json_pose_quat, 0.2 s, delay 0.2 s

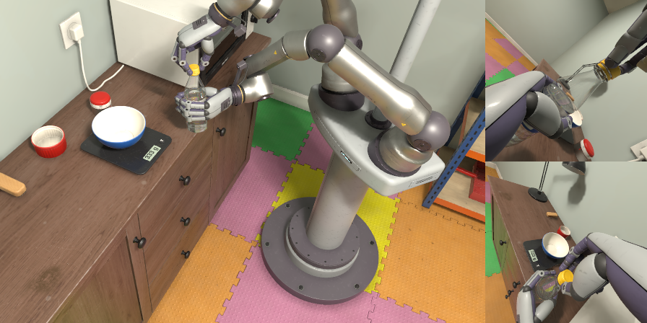R 563 -151 249, 0 0 -100, 97 -24 0, 20, tips 6 32 136, 24 64 137, 6 72 138, -11 28 71. L 594 -180 135, 83 -55 -3, -55 -83 0, 8, tips 13 -39 133, 24 -67 134, 5 -61 135, -13 -68 132. Camera 908 775 997, -33 -58 -75, -91 41 9
{"right": {"position": [0.563, -0.151, 0.249], "rotation": [0.000, -0.787, -0.617, 0.000], "gripper": 0.020, "thumb": [0.006, 0.032, 0.136], "index": [0.024, 0.064, 0.137], "middle": [0.006, 0.072, 0.138], "ring": [-0.011, 0.028, 0.071]}, "left": {"position": [0.594, -0.180, 0.135], "rotation": [0.202, 0.686, -0.206, 0.668], "gripper": 0.008, "thumb": [0.013, -0.039, 0.133], "index": [0.024, -0.067, 0.134], "middle": [0.005, -0.061, 0.135], "ring": [-0.013, -0.068, 0.132]}}

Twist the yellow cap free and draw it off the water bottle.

{"right": {"position": [0.563, -0.152, 0.250], "rotation": [-0.003, -0.728, -0.685, -0.003], "gripper": 0.003, "thumb": [0.017, 0.072, 0.118], "index": [0.022, 0.047, 0.130], "middle": [0.005, 0.047, 0.124]}, "left": {"position": [0.594, -0.183, 0.137], "rotation": [0.219, 0.683, -0.196, 0.669], "gripper": 0.000, "thumb": [0.018, -0.053, 0.130], "index": [0.024, -0.057, 0.132], "ring": [-0.013, -0.067, 0.132]}}
